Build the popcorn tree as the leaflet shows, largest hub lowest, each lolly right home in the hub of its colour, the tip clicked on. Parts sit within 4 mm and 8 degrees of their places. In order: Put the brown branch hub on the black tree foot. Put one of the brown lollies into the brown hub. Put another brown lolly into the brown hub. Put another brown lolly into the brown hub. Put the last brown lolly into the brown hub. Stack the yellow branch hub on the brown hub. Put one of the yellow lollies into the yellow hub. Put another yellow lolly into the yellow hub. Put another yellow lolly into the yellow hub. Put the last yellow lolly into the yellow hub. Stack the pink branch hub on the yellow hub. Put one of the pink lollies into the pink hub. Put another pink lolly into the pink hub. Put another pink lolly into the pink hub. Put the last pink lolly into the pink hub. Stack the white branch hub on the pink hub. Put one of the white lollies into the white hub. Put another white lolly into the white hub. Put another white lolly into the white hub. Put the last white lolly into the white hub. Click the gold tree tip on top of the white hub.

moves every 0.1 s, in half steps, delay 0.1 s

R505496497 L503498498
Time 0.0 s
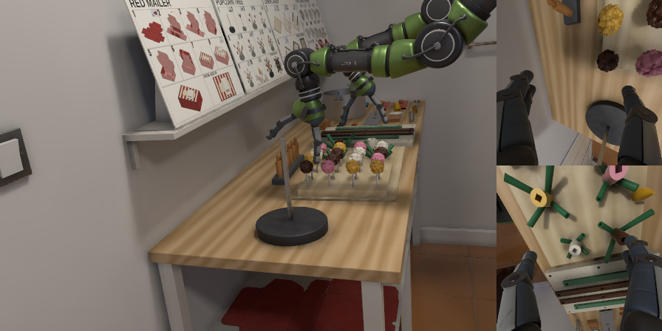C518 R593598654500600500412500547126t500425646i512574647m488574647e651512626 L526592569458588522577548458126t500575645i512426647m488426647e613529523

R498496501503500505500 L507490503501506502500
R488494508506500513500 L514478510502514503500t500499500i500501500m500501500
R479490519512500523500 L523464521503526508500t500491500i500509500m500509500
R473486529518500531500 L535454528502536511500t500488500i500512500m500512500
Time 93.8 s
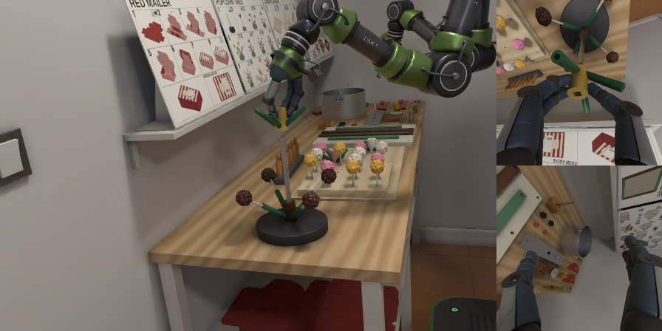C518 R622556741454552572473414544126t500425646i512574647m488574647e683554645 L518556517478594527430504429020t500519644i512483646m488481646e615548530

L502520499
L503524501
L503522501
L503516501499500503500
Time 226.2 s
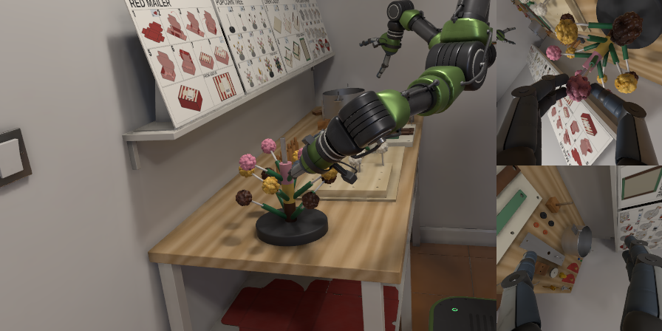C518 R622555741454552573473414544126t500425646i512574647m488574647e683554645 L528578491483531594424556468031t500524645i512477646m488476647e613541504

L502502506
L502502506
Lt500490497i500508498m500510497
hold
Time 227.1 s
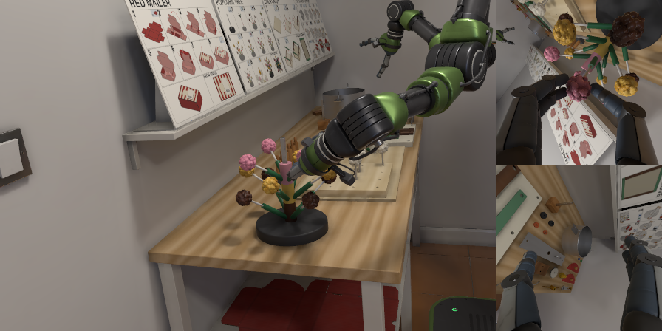C518 R622555741454551573473414544126t500425646i512574647m488574647e683554645 L527579493483531594424556468030t500524645i512477646m488476647e613541505

L494516523
L496514519
L499510513
hold
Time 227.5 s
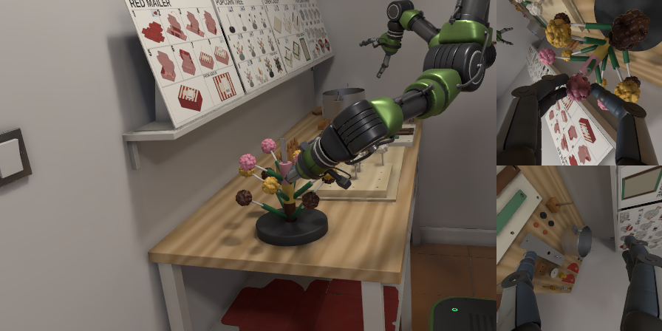C518 R622556741454552572473414544126t500425646i512574647m488574647e683554645 L526582496483531594424556468030t500524645i512477646m488476647e613542506

L502502506
hold
hold
L502500503t500493499i500506499m500508498
L502498503t500498500i500502500m500503500
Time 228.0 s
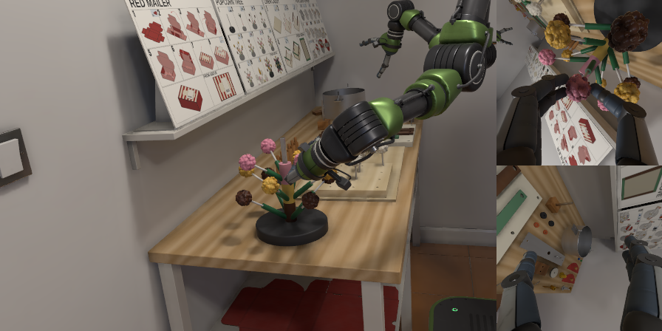C518 R622555740454551573473414544126t500425646i512574647m488574647e683554645 L526582496483530594424556468030t500524645i512477646m488476646e613542506

L504498502t500501500i500499500m500499500
Lt500502500i500498500m500498500
Lt500503500i500497500m500497500
Lt500504500i500496500m500496500
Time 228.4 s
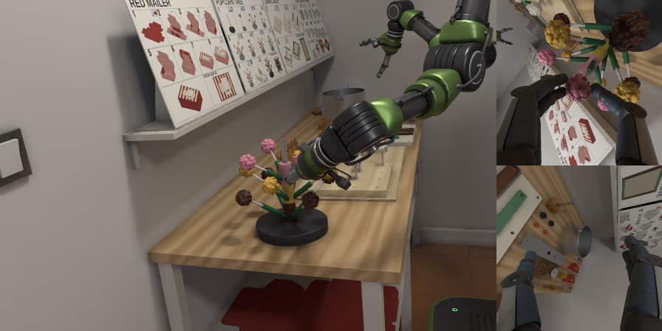C518 R622555741454551573473414544126t500425646i512574647m488574647e683554645 L526582496483531594424556468034t500526645i512475647m488474647e613542507

Lt500506500i500494500m500494500
hold
Lt500504500
hold
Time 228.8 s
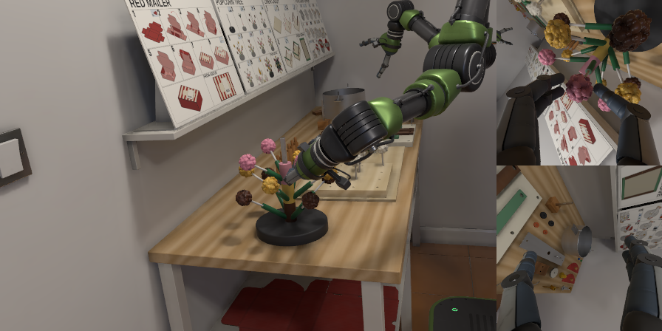C518 R622555741454552573473414544126t500425646i512574647m488574647e683554645 L526582497483531594424556468045t500531645i512469647m488469647e613542507

hold
hold
L493476490
L487456484
L493446507487496501500
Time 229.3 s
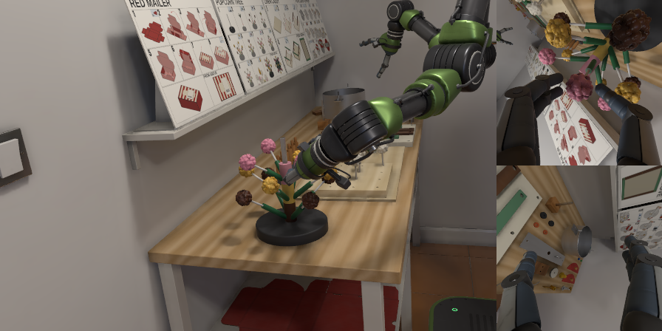C518 R622556741454552572473414544126t500425646i512574647m488574647e683554645 L526581496483531594424556468048t500533645i512468647m488468647e613542507

L505450542473494506500t500496501i500504500m500504500
L521458584460490509500t500498500i500502500m500502500
L533464614453490512500t500494499i500505499m500506499
L542470632453490512500t500498500i500502500m500502500
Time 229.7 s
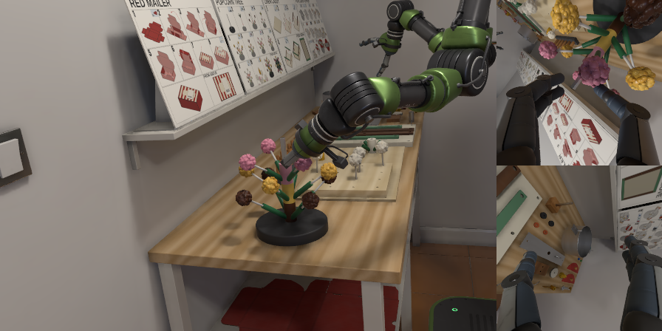C518 R622555740454551573473414544126t500425646i512574647m488574647e683554645 L526575501479543588424549458043t500531645i512470647m488470647e617545512

L548474638454490510500t500494499i500505499m500505499
L555480641462492508500t500501500i500500501m500499500
L562488643468494506500t500501500i500499500m500499500
L567496645472496504500
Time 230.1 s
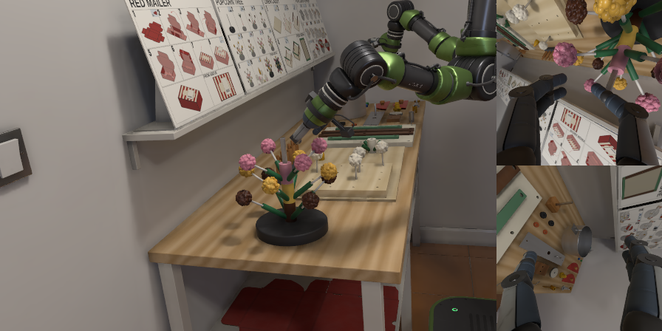C518 R622556741454552573473414544126t500425646i512574647m488574647e683554645 L532572522472561574424533444037t500527645i512473646m488473646e633553529

L572504644475498502500t500501501i500499500
L575510642478504502500
L578516640479510501500
L581522636482514502500
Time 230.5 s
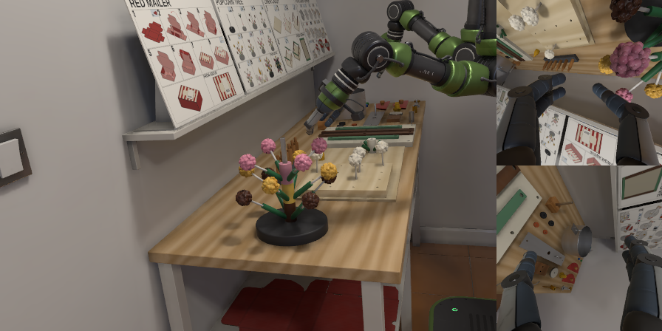C518 R622556741454552573473414544126t500425646i512574647m488574647e683554645 L543573544471571564424524439040t500529646i512472646m488472646e650554538

L581526633484516501500
L583530632484522501500
L583534632484528501500
L584536629485532503500
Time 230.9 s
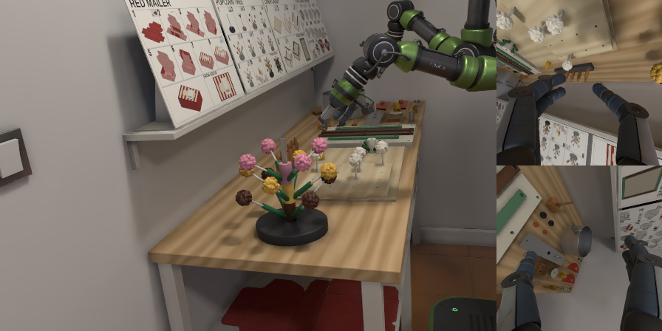C518 R622556741454552572473414544126t500425646i512574647m488574647e683554645 L555577565476577559419518444040t500529646i512472647m488472646e665552537

L584540629485534503500
L584542629486538504500
L584544629487540506500
L581544629490542507500
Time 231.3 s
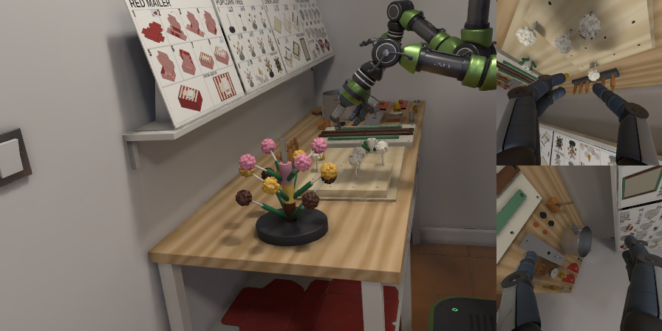C518 R622556741454552572473414544126t500425646i512574647m488574647e683554645 L567583585485582556410512458040t500529646i512472647m488472646e670551529

L579546630490542507500
L577546631490542507500
L574546633491540508500
L571546635493540507500
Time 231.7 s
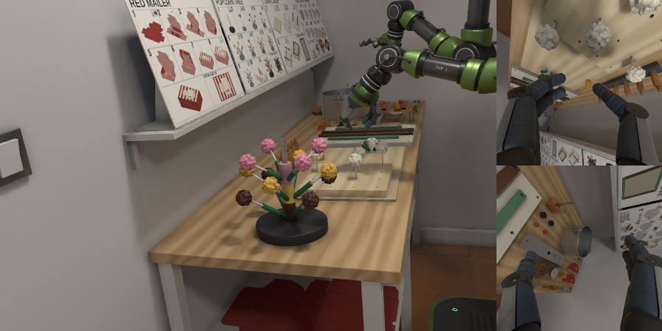C518 R622556741454552572473414544126t500425646i512574647m488574647e683554645 L579590605494585553403507478040t500529646i512472647m488472646e666551523

L569546636493538507500
L565544641494536506500
L560542645494534506500
L554538646494532506500
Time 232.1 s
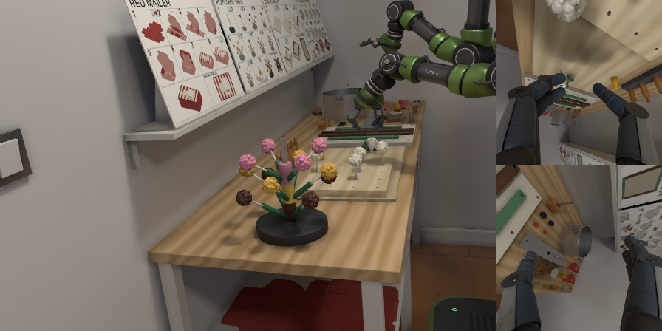C518 R622556741454552572473414544126t500425646i512574647m488574647e683554645 L590598626500587550400502497040t500529646i512472647m488472646e656553525

L549536647495528503500
L544532638495524503500
L538530625494522502500
L529532596
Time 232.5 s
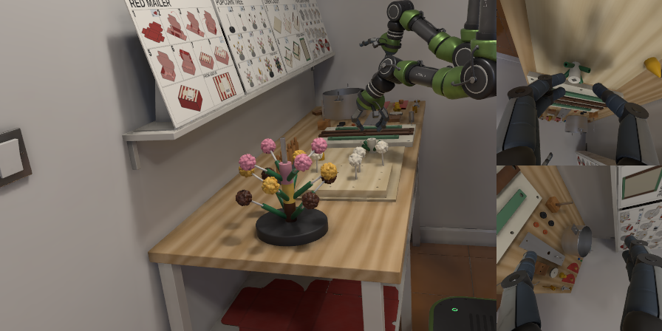C518 R622556741454552572473414544126t500425646i512574647m488574647e683554645 L597603648505588546401500512040t500529646i512472647m488472646e647554539

L518536565497510499500
L510532534
L505524516
hold
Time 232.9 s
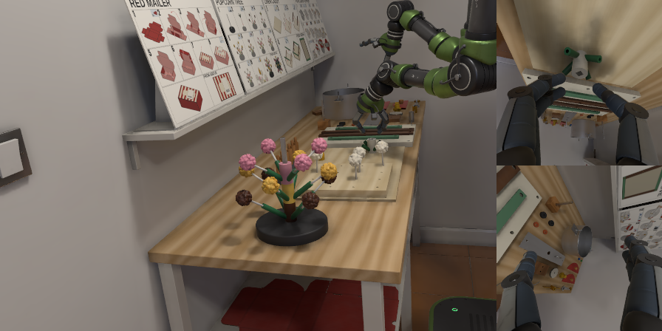C518 R622556741454552572473414544126t500425646i512574647m488574647e683554645 L600609658508589544402500517040t500529646i512472647m488472646e643553549

hold
hold
L501500497
hold
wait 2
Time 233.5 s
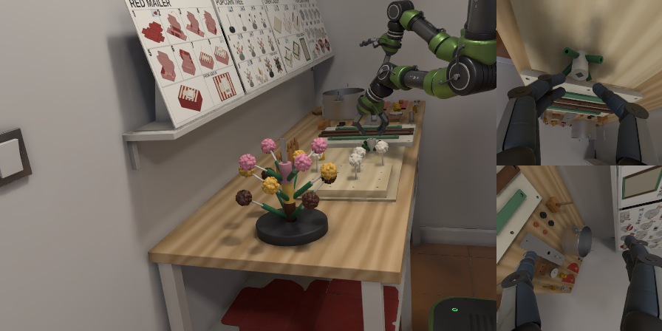C518 R622556741454552572473414544126t500425646i512574647m488574647e683554645 L600610659508589544402500518040t500529646i512472647m488472646e643553550

hold
L500500493
hold
hold
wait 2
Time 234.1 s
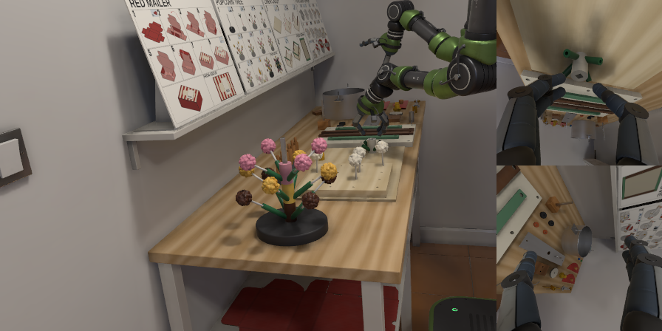C518 R622556741454552572473414544126t500425646i512574647m488574647e683554645 L600610658508589544402500518040t500529646i512472647m488472646e643553550

L501510497
L500524500
L501534502
L500538504501502502500t500497500i500504500m500503500
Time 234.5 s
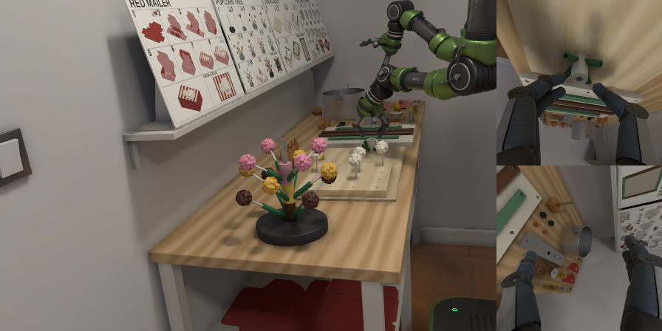C518 R622556741454552572473414544126t500425646i512574647m488574647e683554645 L600612658508589544402500518040t500529646i512472647m488472646e643553550

L501538502t500494498i500504499m500504499
L501534502t500497500i500503500m500503500
L500524500t500493498i500504499m500504499
Lt500488496i500510498m500509498
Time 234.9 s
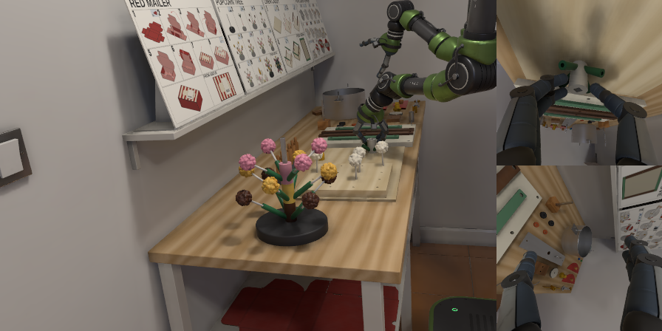C518 R622556741454552572473414544126t500425646i512574647m488574647e683554645 L600618659508589544402500518032t500525645i512475646m488475646e642553551

Lt500502501i500500501m500500501
Lt500504502i500501501
Lt500499500i500501500m500502500
Lt500485495i500511497m500511497
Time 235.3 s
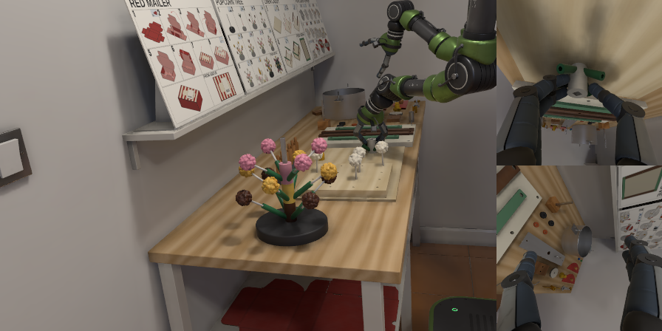C518 R622556741454552572473414544126t500425646i512574647m488574647e683554645 L600619659508589544402500518029t500523645i512478646m488476647e642553552

Lt500475489i500518493m500519493
Lt500479491i500517494m500518494
Lt500481492
Li500517494m500519494
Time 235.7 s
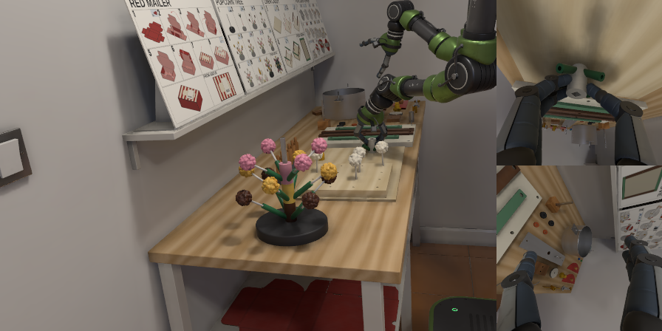C518 R622556741454552572473414544126t500425646i512574647m488574647e683554645 L600619659508589544402500518020t500517643i512482646m488479646e642553552

Lt500481492m500519493
Lm500520493
Lt500480491i500518493
hold
Lt500479491m500521492
Li500519493
L502496499
L502478499
L502454499
L501428497
L502414496
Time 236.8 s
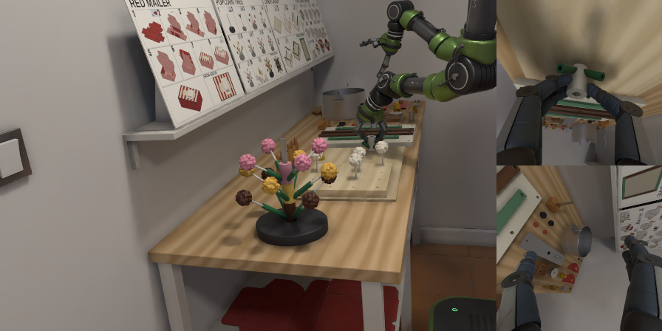C518 R622556741454552572473414544126t500425646i512574647m488574647e683554645 L600616659508589545402500518020t500518643i512482646m488479646e642553551

L501416497
L502430496
L501454497
L501474497
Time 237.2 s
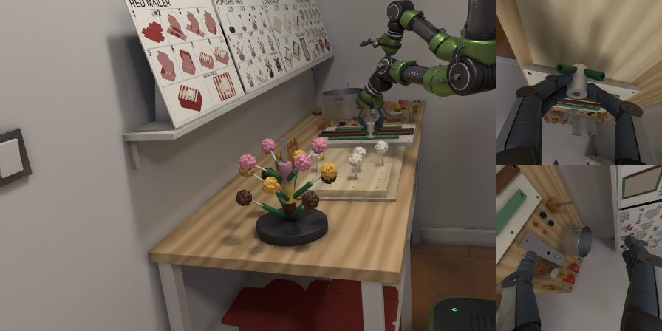C518 R622556741454552572473414544126t500425646i512574647m488574647e683554645 L600604659508589545402499518020t500518643i512482646m488479646e643553550

hold
hold
hold
hold
L490490478500498500500
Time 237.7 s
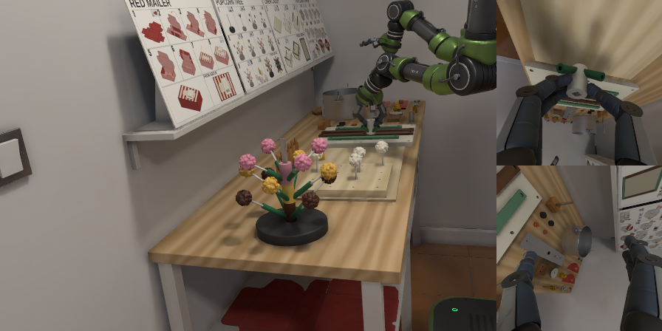C518 R622556741454552572473414544126t500425646i512574647m488574647e683554645 L599602659508589544402500518020t500518643i512482646m488479646e643553550

L478482455500494500500
L461472425501490497500
L447464403501486497500
L438456385499484498500
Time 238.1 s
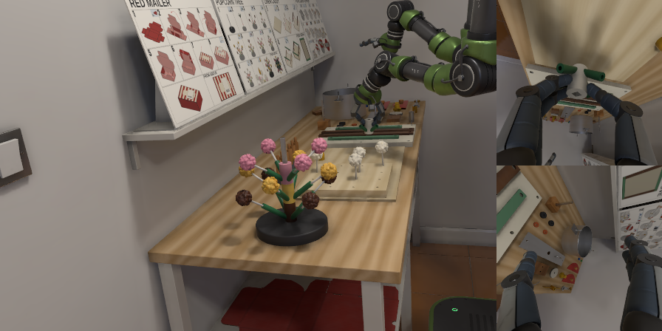C518 R622556741454552572473414544126t500425646i512574647m488574647e683554645 L596599653507589545401500515020t500518643i512482646m488479646e643554547

L431454375500484500500
L429450372500482500500
L428450370499482498500
L428448370497482499500
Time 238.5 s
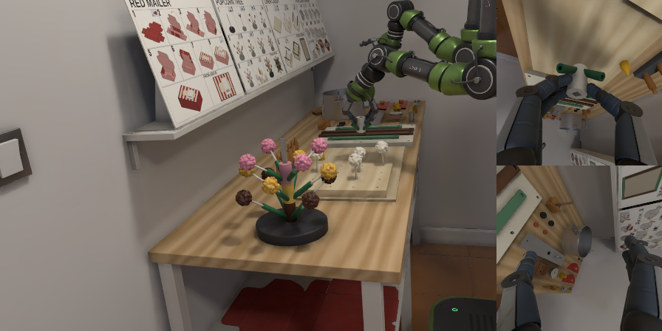C518 R622556741454552572473414544126t500425646i512574647m488574647e683554645 L585593634504589545400501507020t500518643i512482646m488479646e647554538

L428448370497482499500
L429448372498482501500
L431448371499482498500
L431448371499482498500
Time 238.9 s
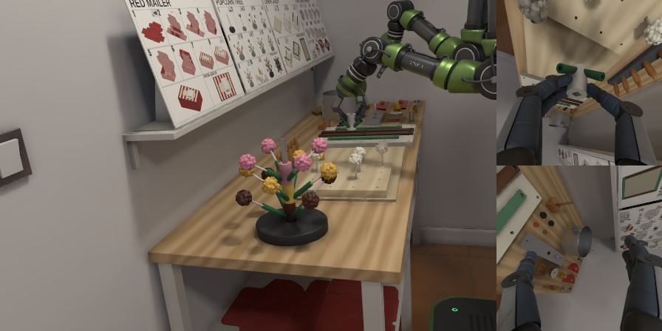C518 R622556741454552572473414544126t500425646i512574647m488574647e683554645 L574585615500589545400502497020t500518643i512482646m488479646e652554533

L430448369499482498500
L428448370498482501500
L428448370498482501500
L428448370497482499500
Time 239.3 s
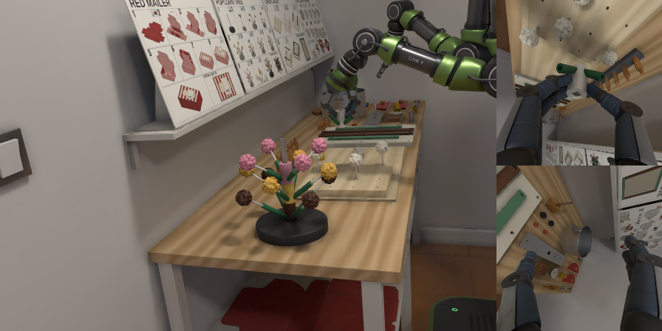C518 R622556741454552572473414544126t500425646i512574647m488574647e683554645 L563577596497589545401503488020t500518643i512482646m488479646e654554534

L428450370497482499500
L427450369497482499500
L427452369497482499500
L427452369497482499500
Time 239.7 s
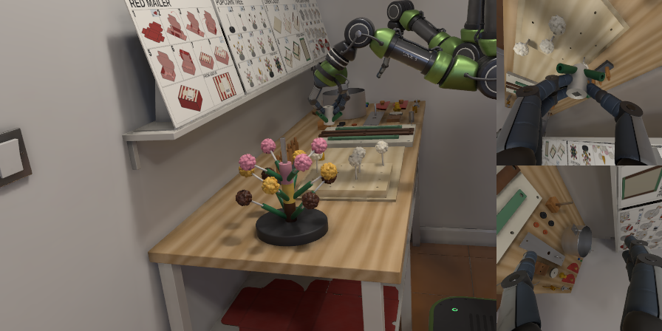C518 R622556741454552572473414544126t500425646i512574647m488574647e683554645 L551569576493590544402503478020t500518643i512482646m488479646e650554537

L427454369499482498500
L427456369499482498500
L427456369499480498500
L428458366497480499500
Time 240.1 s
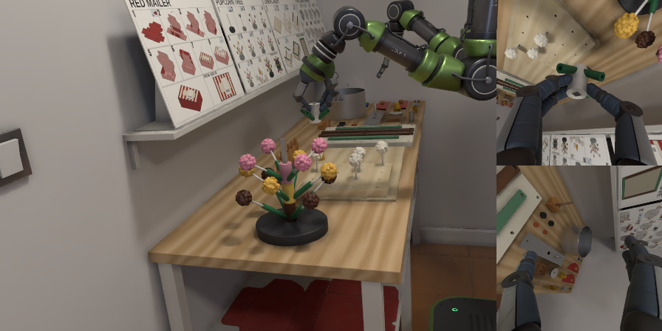C518 R622556741454552572473414544126t500425646i512574647m488574647e683554645 L540563556490590543405504469020t500518643i512482646m488479646e639554538

L428460366497480499500
L428462366497482499500
L429464367497482499500
L431468375497482499500
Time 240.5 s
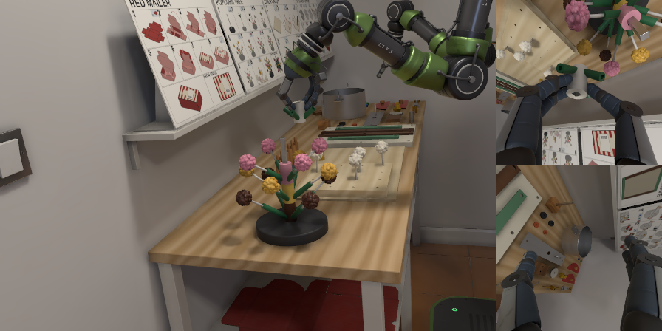C518 R622556741454552572473414544126t500425646i512574647m488574647e683554645 L528557536486590541409505460020t500518643i512482646m488479646e626552534

L440474389497484499500
L452488412498488501500
L468502435498490501500t500480492i500519492m500522491
L482512461
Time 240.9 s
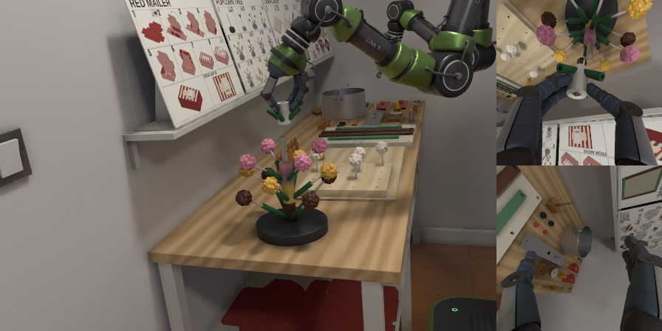C518 R622556741454552572473414544126t500425646i512574647m488574647e683554645 L519554520484591539412505453020t500518643i512482646m488479646e615548528

L493514481
L498510494
L502506499
hold
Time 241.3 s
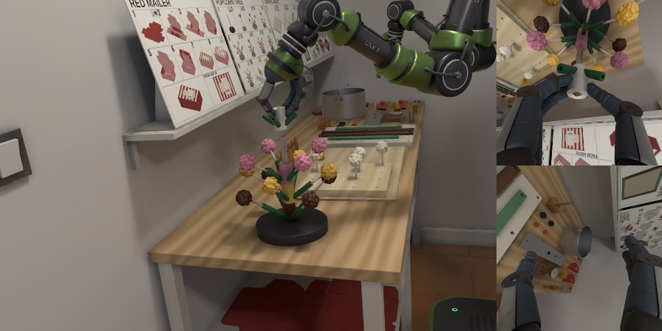C518 R622556741454552572473414544126t500425646i512574647m488574647e683554645 L517556516483591539413504451020t500518644i512482645m488480646e613547526

hold
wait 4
L504498502
L505498504
hold
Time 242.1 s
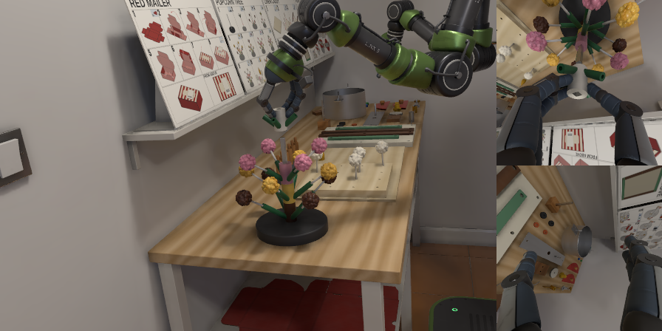C518 R622556741454552572473414544126t500425646i512574647m488574647e683554645 L517556516483591538413504451020t500518644i512482645m488480646e614547527

hold
hold
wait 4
L503508501
L504518502499500503500
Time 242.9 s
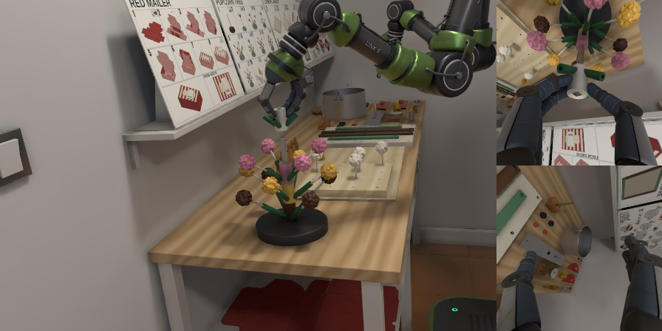C518 R622556741454552572473414544126t500425646i512574647m488574647e683554645 L517556517483591538413504451020t500518644i512482645m488480646e614547527

L504524502
L504522502
L503516501
L503514501
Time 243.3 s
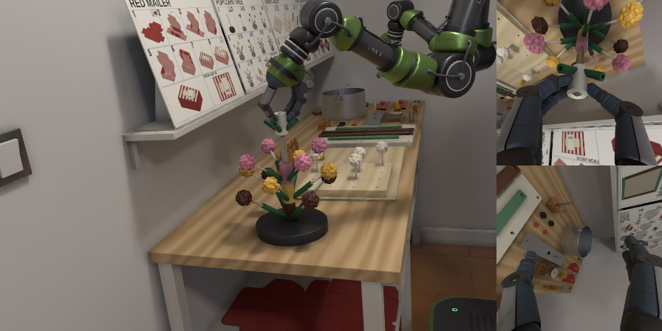C518 R622556741454552572473414544126t500425646i512574647m488574647e683554645 L517559517482591538413503451020t500518644i512482645m488480646e616548527

L503512501
L503512501
L502510499
L502508499
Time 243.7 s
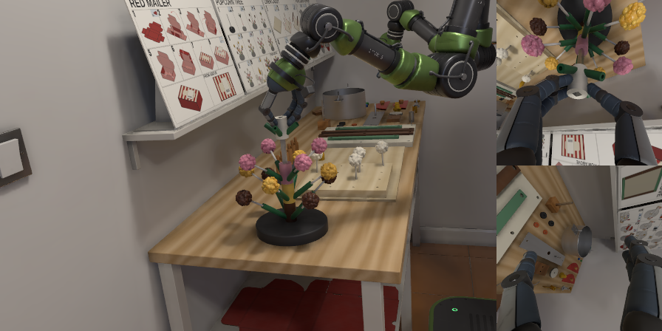C518 R622556741454552572473414544126t500425646i512574647m488574647e683554645 L517562517482591538413503451020t500518644i512482645m488480646e617549528

L502506499
hold
hold
hold
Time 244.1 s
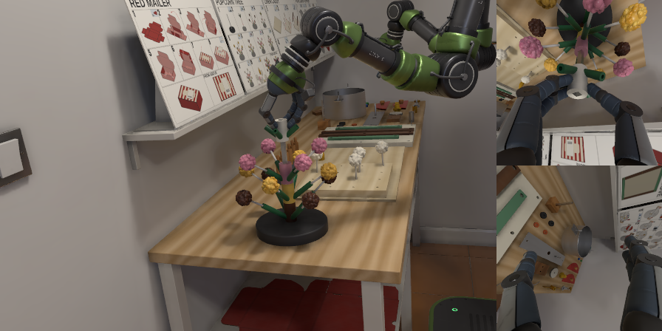C518 R622556741454552572473414544126t500425646i512574647m488574647e683554645 L517563517482591538413503451020t500518644i512482645m488480646e617549528

L503516501
L503536501
L503554501
L503560501
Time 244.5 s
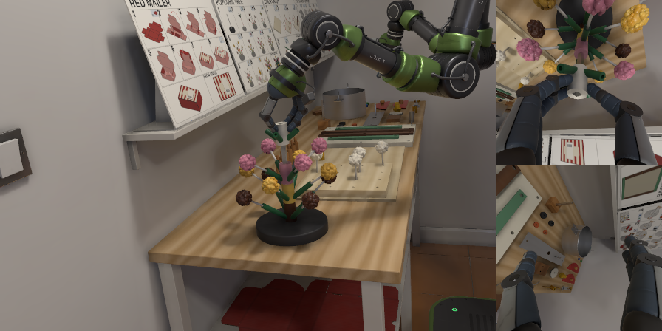C518 R622556741454552572473414544126t500425646i512574647m488574647e683554645 L517566517482591538413503451020t500518644i512482645m488480646e618549528

L503554501
L503546501
L503536501
L503530501
